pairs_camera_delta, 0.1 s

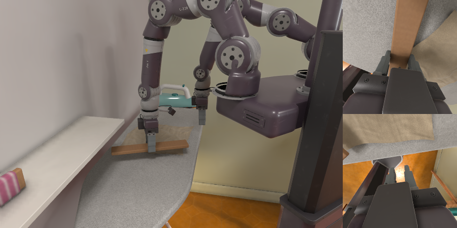R 140 31 1104, 5 93 37, 17 -37 91, 26. L -81 123 956, -1 93 37, -21 -36 91, 49. Base. Camera 1410, 0 -93 -37

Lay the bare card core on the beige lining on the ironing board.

R: position x=+0 y=+0 z=+0 | L: position x=+3 y=-18 z=+43 rotation rx=+0.0 ry=+9.3 rz=+3.7 grip=-3 | base forward=+0 left=+0 turn_left=+0.0
